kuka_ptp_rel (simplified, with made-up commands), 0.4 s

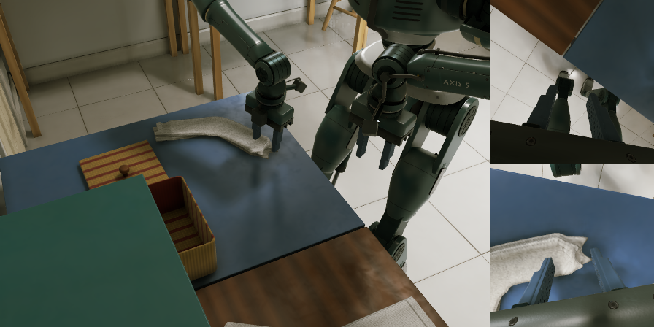R joints 79 34 -111 116 -112 75 84, 340 -124 37, 0 -8 -100, -6 99 -8, 50. L joints 96 52 -104 129 87 -79 81, 342 169 170, 0 -3 -100, 7 -100 3, 41. Torso joints 396. Base. Camera 1057 572 865, -50 -54 -67, -73 69 -1

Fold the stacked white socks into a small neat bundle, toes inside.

R: PTP_REL {A1 -1.91, A2 -1.14, A3 -1.96, A4 -2.74, A5 -2.12, A6 -2.49, A7 -0.13}
L: PTP_REL {A1 0.00, A2 -0.04, A3 0.03, A4 -0.16, A5 0.10, A6 -0.02, A7 -0.13}
